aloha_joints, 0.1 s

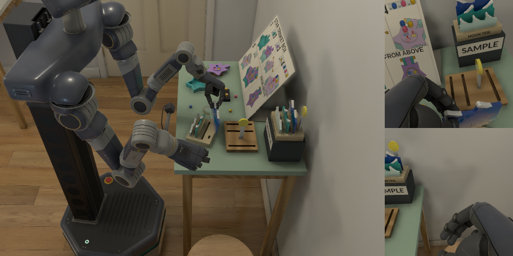R joints 2 28 19 127 23 -115 22, 441 -196 192, 13 52 -84, 96 -27 -2, 13, tips 15 33 125, 23 61 125, 7 61 125, -10 40 66, -22 39 60. L joints -24 24 18 119 -5 -104 31, 473 121 128, 6 -38 -92, -93 -36 9, 2, tips 15 -38 124, 24 -54 125, 6 -55 125, -10 -43 56, -22 -42 51. Torso joints 539. Base. Camera 513 -965 1103, -8 70 -71, 99 13 1
[-0.415, 0.425, 0.318, 2.069, -0.093, -1.810, 0.544, 0.02, 0.015, -0.038, 0.124, 0.024, -0.054, 0.125, 0.006, -0.055, 0.125, -0.010, -0.043, 0.056, -0.022, -0.042, 0.051, 0.041, 0.493, 0.328, 2.217, 0.403, -2.010, 0.391, 0.14, 0.015, 0.033, 0.125, 0.023, 0.061, 0.125, 0.007, 0.061, 0.125, -0.010, 0.040, 0.066, -0.022, 0.039, 0.060, 0.539, 0.000, 0.000, 0.000]

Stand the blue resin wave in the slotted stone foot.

[-0.364, 0.444, 0.339, 2.037, 0.039, -1.837, 0.396, 0.00, 0.017, -0.059, 0.115, 0.021, -0.044, 0.121, 0.005, -0.046, 0.120, -0.011, -0.044, 0.055, -0.021, -0.041, 0.051, 0.041, 0.493, 0.328, 2.217, 0.403, -2.010, 0.391, 0.14, 0.015, 0.033, 0.125, 0.023, 0.061, 0.126, 0.007, 0.061, 0.125, -0.010, 0.040, 0.065, -0.021, 0.039, 0.060, 0.539, 0.000, 0.000, 0.000]
